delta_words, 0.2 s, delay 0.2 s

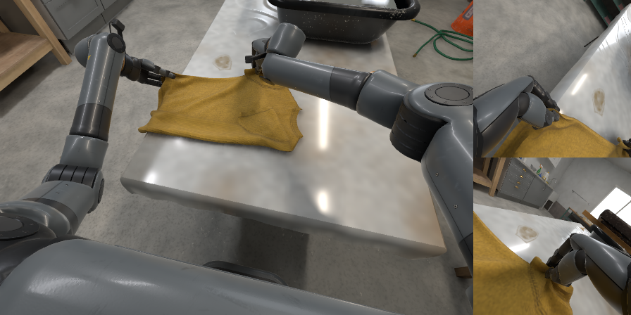R 69 448 653, -7 97 23, -21 -24 95, 0, tips 16 37 124, 24 52 125, 6 51 125, -13 48 121. L -221 456 622, 91 41 9, 36 -67 -65, 0, tips 16 -37 124, 24 -49 124, 6 -49 125, -13 -47 121. Base. Head 12 57. Camera 1212, 0 84 54, 100 0 0

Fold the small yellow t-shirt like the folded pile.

R up 17 near 11 tipaway 1 cw 2t506539479i498474487m500487493r500500500 L down 1 away 7 tipaway 2 cw 1t506462479i498523488m500513493r500500500 B500500500
